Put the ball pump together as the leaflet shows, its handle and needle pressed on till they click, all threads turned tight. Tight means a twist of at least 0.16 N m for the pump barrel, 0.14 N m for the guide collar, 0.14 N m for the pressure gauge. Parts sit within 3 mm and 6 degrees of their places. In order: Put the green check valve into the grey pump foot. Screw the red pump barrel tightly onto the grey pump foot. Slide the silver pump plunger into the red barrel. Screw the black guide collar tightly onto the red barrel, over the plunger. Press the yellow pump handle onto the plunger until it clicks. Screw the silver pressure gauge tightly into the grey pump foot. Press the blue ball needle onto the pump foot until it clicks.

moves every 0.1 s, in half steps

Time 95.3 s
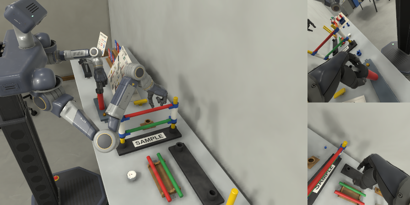C536 R503668476500600500593500537017t515524624i515570625m506544574r490540566l478539559e452669416 L412710571499600499467500594042t517483624i524426625m506427625r490458556l478458551e332671609

Lt497486498i500508499m500506498
Lt499496500i500502500m500502500
Lt500501500i500499500m500499500
Lt500502500i500498500m500498500
Lt500503500i500497500m500496500
Lt500504500i500495500m500495500r500500501l500501501
Lt499507500i500492500m501490500r500500502l501502503
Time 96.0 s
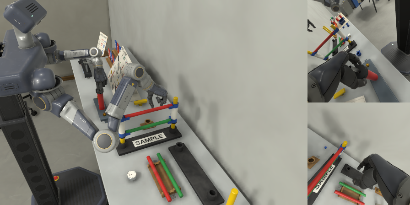C536 R503668476500600500593500537017t515524624i515570625m506544574r490540566l478539559e452669416 L411709570499600499467500594049t517487625i524423626m506423626r490458556l478458551e332671609

Lt499504500m501493500r500502506l501502505
Lt498502500r500501504l501501503
Lr501503504l501502503
Lt499499500r501502503l501502503
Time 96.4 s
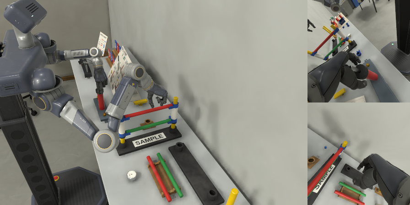C536 R503668476500600500593500537017t515524624i515570625m506544574r490540566l478539559e452669416 L411709570499600499467500594061t515492625i524416626m507416626r490460561l479460556e332671609

Lr500501503
hold
Lr500499501l500499501
Lr500499501
L498500498500490500500t500495500i500505500m500505500r500499502l500499501e492496500
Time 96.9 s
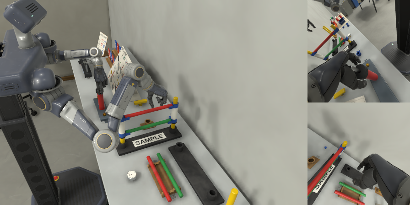C536 R503668476500600500593500537017t515524624i515570625m506544574r490540566l478539559e452669416 L411709570499600499467500594061t515491625i524416626m507416626r490460565l479461559e332671609

L498500500502450500500e455506483
L498498500502420500500i500505500m500505500
L498496498500444498500t500496500i500505500m500506500
Lt500496500i500505500m500506500
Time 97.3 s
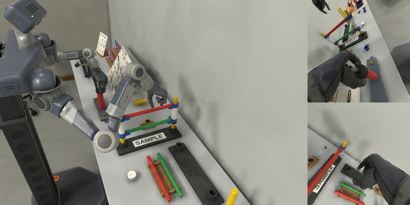C536 R503667476500600500593500537017t515524624i515570625m506544574r490540566l478539559e452670416 L411709570499600500433500574049t515486625i524422626m507422626r490460566l479461559e322673604

L500500500500498500500t500496500i500505500m500506500
Lt500501500i500506500m500501500
Li500503500
Lt500491499i499503499m500505498r500500499
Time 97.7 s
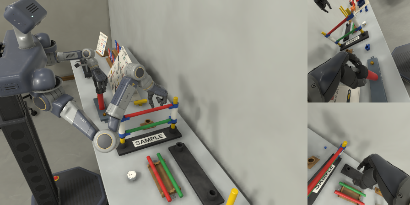C536 R503668476500600500593500537017t515524624i515570625m506544574r490540566l478539559e452670416 L412709570499600500432500573046t515486625i524426626m507425626r490460566l479461559e322673604

Lt501483497i499506498m499509497r500500497l500500497
L498500500500506500500t501478496i499509498m499511497l501500497
L498500500500528500500i499510498r500500497
L498500500500552500500i499511498m500512497r500500497l501499498
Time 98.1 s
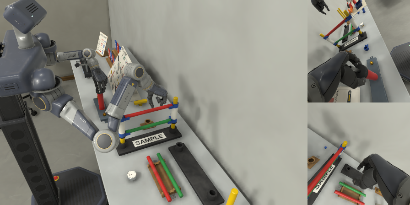C536 R503668476500600500593500537017t515524624i515570625m506544574r490540566l478539559e452670416 L411709570499600500439500579042t517483624i524426625m506426625r490460563l479461557e324673605

L498500498500564500500t499480496r500500497l500500498e556480532
L498498498500560500500t495480496m501510497r500500497l500500498
L498498500500536500500t490480496r500500497l500500498
Lt486480496l500499498
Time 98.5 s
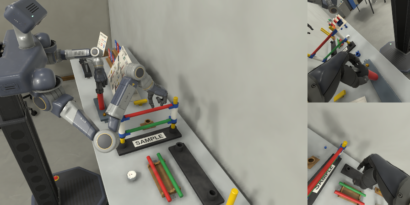C536 R503668476500600500593500537017t515524624i515570625m506544574r490540566l478539559e452670416 L412709570499600500473500596040t526482624i524426625m505428625r490460559l479460554e334670610

L496500500t484481496m501508498r500499498l500499498
Lt483481495l500499498
Lt489486498i500508499m501506499l500500499
Lt497496500i500502500m501502500l500500501
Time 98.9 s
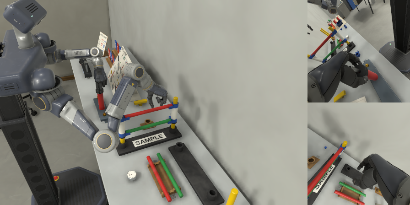C536 R503668476500600500593500537017t515524624i515570625m506544574r490540566l478539559e452670416 L411709570499600500473500596040t524482624i524427625m505427625r491459558l478459552e334670610

Lt501501500i499499500m500500499r500501501
Lt501502500i499497500m500498500
Lt500504500i499496500m500497500
Lt499505500i500496500m500495500
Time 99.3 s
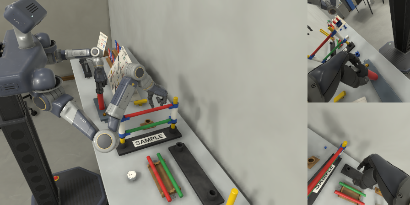C536 R503668476500600500593500537017t515524624i515570625m506544574r490540566l478539559e452670416 L411710570499600500474500596047t526485625i523423625m505424625r491460558l478459553e334670610

Lt494508500i500492500m501490500r500500502l501502503
L498498498t492505500m501492500r499499505l500501504
Lt492503500
Lr500500504l500500503
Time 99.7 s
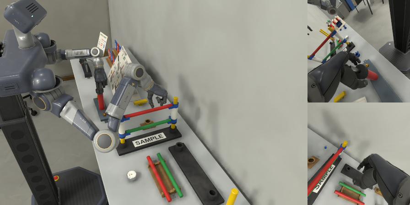C536 R503668476500600500593500537017t515524624i515570625m506544574r490540566l478539559e452670416 L411709570499600500474500597061t518491625i523416625m506415625r490459563l478460557e334669610

Lt497500500r500500502
Lr500500502
Ll501500501
Lr500500501
Ll500500501
L498496500l500500501
L498480500
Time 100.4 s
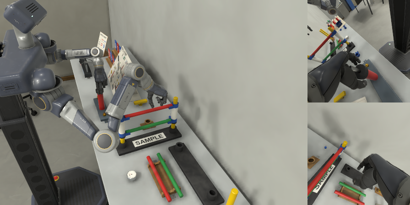C536 R503668476500600500593500537017t515524624i515570625m506544574r490540566l478539559e452670416 L411709570499600500474500597061t516491625i523415625m506415625r490460566l479461559e334669610

L496460498500498500500t499495500i500505500m501505500
L484446493500490500500e486476507
L471436488500480500500i500505500m500505500e466474502
L459424485500472500500t500496500i500504500m500504500e452472497
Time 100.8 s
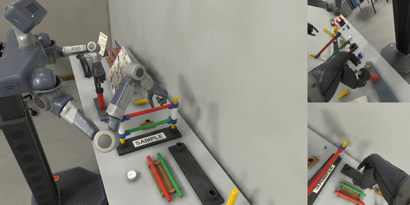C536 R503668476500600500593500537017t515524624i515570625m506544574r490540566l478539559e452669416 L409700570499600500469500595053t515487625i523420625m507420625r490460566l479461560e331665611

L455416485500466500500t500498500i500501500m500502500e448470493
L457412489500464500500t501491499i500504499m500505499r500500498l500500498e448462493
L458412491500464500500t500497500i500502500m500502500r500500501l501500500e452454491
L462410496500464500500t500501500i501500500m500499500r500500501e454450491
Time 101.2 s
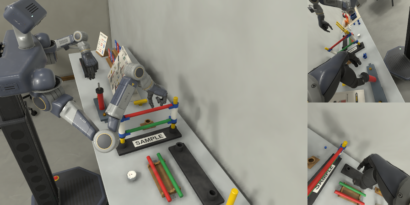C536 R503668476500600500593500537017t515524624i515570625m506544574r490540566l478539559e452670416 L399679567500600500443500582041t515481624i523424625m506425625r490460565l479461559e319657609

L468408500500464502500t500503500i500499500m500498500l500500501e460442494
L474406506498464502500i500499500e480454497
L481404515498464500500e508480506
L494408528500464500500e517476515
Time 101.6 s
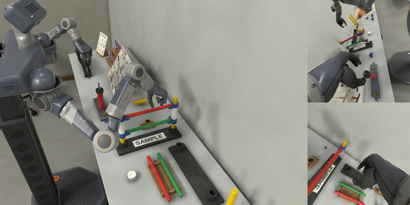C536 R503668476500600500593500537017t515524624i515570625m506544574r490540566l478539559e452670416 L394661568499600500425499566045t515483624i524423625m506423625r490460566l478461560e314648608

L510416539500466500500e513450513
L529438552500466500500e507444508
L546464561500466500500e515454509
L560498564500466500500e521468509
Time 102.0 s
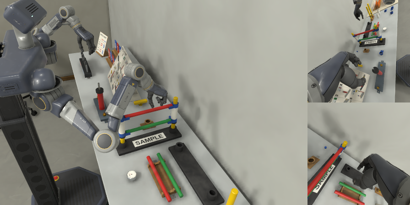C536 R503668476500600500593500537017t515524624i515570625m506544574r490540566l478539559e452670416 L400645579499600500409499541046t515484624i524423625m506423625r490460566l478461560e317638611

L566522560500464500500e521480509
L567542552500464500500e521496511
L563554546502464498500e521500509
L560564540502464498500e519504509
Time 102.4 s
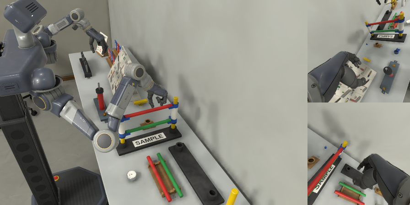C536 R503668476500600500593500537017t515524624i515570625m506544574r490540566l478539559e452669416 L414653592499600499401499515046t515484624i524423625m506423625r490460566l478461560e321635613

L558568534502464498500e525506512
L556572530502464498500e529504512
L554576527502466498500e533504512
L551576523502466498500
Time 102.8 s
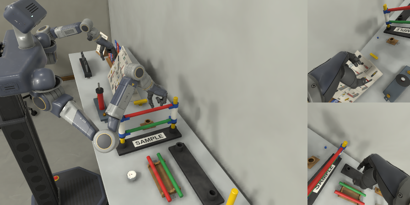C536 R503668476500600500593500537017t515524624i515570625m506544574r490540566l478539559e452670416 L427669599499600499401499488046t515484624i524423625m506423625r490460566l478461560e327636615

L545570519502468498500
L533556512502476498500
L522538507500484500500
L508518502500492500500
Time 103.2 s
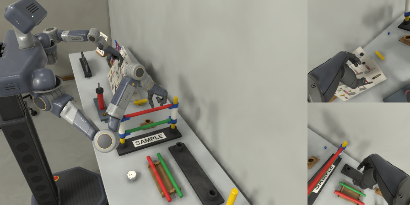C536 R503668476500600500593500537017t515524624i515570625m506544574r490540566l478539559e452670416 L435681603499600499405499469046t515484624i524423625m506423625r490460566l478461560e335639617

hold
hold
L498500498
B500499500
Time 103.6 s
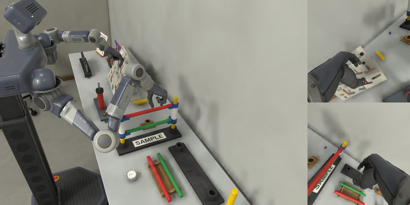C536 R503668476500600500593500537017t515524624i515570625m506544574r490540566l478539559e452670416 L435682603499600500405499468046t515484624i524423625m506423625r490460566l478461560e335639617

B500491500
B500478500
L500496492 B500464501
B500453501
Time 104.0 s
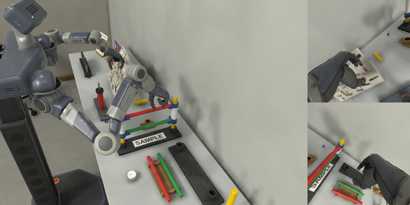C536 R506667470500600499593500537017t515524624i515570625m506544574r490540566l478539559e455670408 L438683596499600499405499468046t515484624i524423625m506423625r490460566l478461560e338639609

B500446501
B500442501
B500443501
B500448500
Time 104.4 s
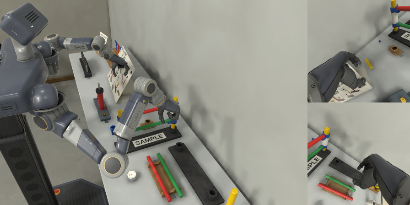C536 R516668445500600500593500537017t515524624i515570625m506544574r490540566l478539559e465670386 L448682571499600500405499468046t515484624i524423625m506423625r490460566l478461560e347639586

B500457500
B500468501
B500481501
hold
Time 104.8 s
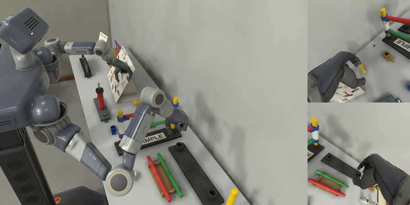C536 R522668431499600500593500537017t515524624i515570625m506544574r490540566l478539559e471670372 L453682557499600500405499468046t515484624i524423625m506423625r490460566l478461560e353639572

hold
hold
hold
hold
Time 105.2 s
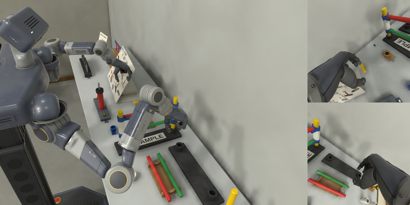C536 R521667433500600499593500538017t515524624i515570625m506544574r490540566l478539559e471670372 L452683559499600499405499468046t515484624i524423625m506423625r490460566l478461560e353639573

hold
hold
hold
hold
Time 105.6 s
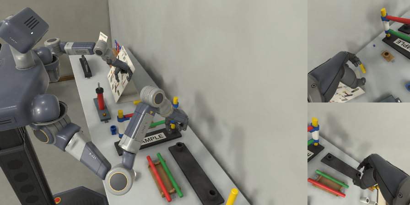C536 R522668432500600500593500537017t515524624i515570625m506544574r490540566l478539559e471670372 L453682558499600500405499468046t515484624i524423625m506423625r490460566l478461560e353639572

L488484499500490500500
L480468497500480500500
L480466497500476500500
L486478499500476500500
